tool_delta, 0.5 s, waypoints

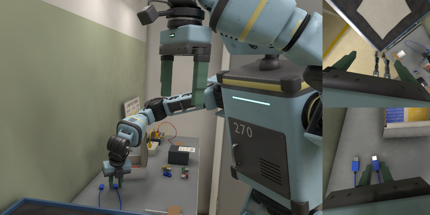R -170 524 1087, -8 95 30, 92 -4 38, 28. L 39 56 508, 0 100 0, -43 0 90, 110. Base. Camera 542, 1 16 99, 100 -5 0

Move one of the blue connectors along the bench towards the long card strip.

R499500503500500500472 L500500499 B499500500
